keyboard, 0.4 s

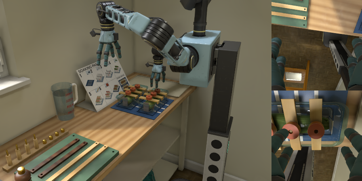R 136 670 1615, 0 100 0, 50 0 87, 91, tips 18 -54 132, 19 53 131, -19 54 132, -19 -53 131. L -127 358 1158, 0 100 0, 42 0 91, 112, tips 19 66 131, 19 -66 131, -19 -66 131, -19 66 131. Base. Camera 824, -1 41 91, 100 2 0

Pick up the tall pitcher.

R> r7 z20 thumb 0 -15 -5 index 0 15 -5 middle 0 15 -5 ring 0 -15 -5
